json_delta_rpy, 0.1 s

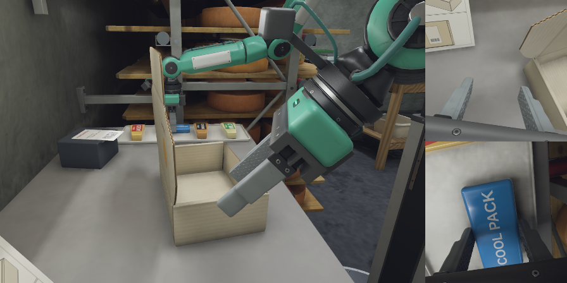R 535 -485 25, -1 -1 -100, -17 -99 1, 58. L 557 228 181, 58 -31 -75, -48 -88 -1, 60. Base. Camera 656 483 337, -25 -90 -36, -97 26 1

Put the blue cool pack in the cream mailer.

{"right": {"position": {"x": 0.2, "y": 0.2, "z": 8.8}, "grip": 0.50}}
